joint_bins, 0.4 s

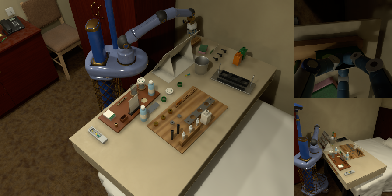R joints -24 59 25 57 -20 53 21, 598 407 952, 15 22 -96, 90 37 22, 0, tips 0 -6 146, 6 4 146, -8 5 146. Torso joints 579. Base. Camera 484 -1623 2332, -11 66 -74, 99 11 -5

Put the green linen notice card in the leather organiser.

130 113 131 125 133 146 125 3 128 128 128 128 128 128 128 128 128 128 128 128 128
